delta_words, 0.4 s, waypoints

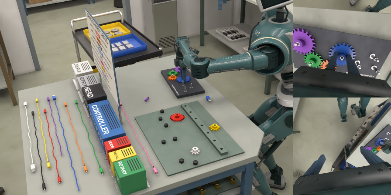R 381 635 1999, 0 100 0, -39 0 -92, 110. L 127 946 1742, 0 100 1, 18 1 -98, 29. Base. Camera 986, -4 52 85, 100 8 0

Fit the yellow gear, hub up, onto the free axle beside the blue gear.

L right 3 up 34 near 15 open 8
